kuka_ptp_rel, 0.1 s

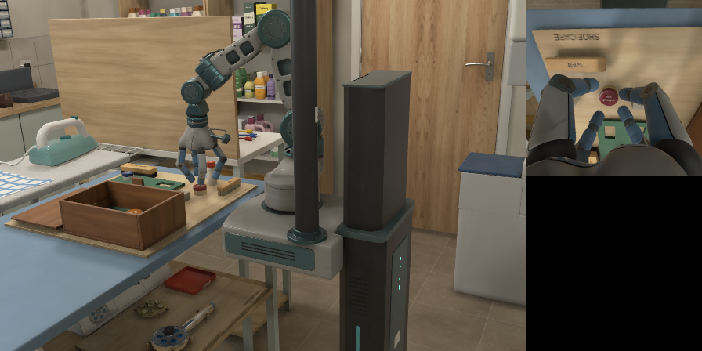R joints 75 -93 5 126 6 44 -33, 415 -91 71, 9 -5 -99, 69 72 3, 51, tips 0 -48 157, 24 0 158, 0 22 158, -39 0 158. Torso joints 574. Base. Camera -558 1188 584, 48 -82 -31, -87 -49 -4

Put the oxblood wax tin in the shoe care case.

PTP_REL {A1 -0.07, A2 -0.01, A3 0.13, A4 0.06, A5 -0.01, A6 -0.18, A7 0.09}
GRIP(50.6)
